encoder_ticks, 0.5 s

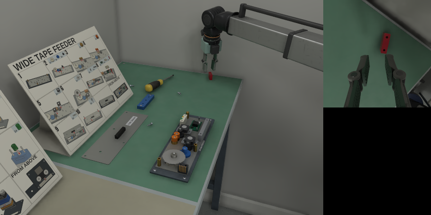R joints 33 92 217 219 -8 -84 22, 811 -532 66, 5 -20 -98, -82 -57 8, 26. Torso joints 580. Base. Camera 578 673 561, 30 -81 -50, -94 -35 0
2423,3100,217,219,1956,1091,2296,26,580,0,0,2048

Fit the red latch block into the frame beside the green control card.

2436,3094,229,231,1925,1082,2427,26,580,0,0,2048
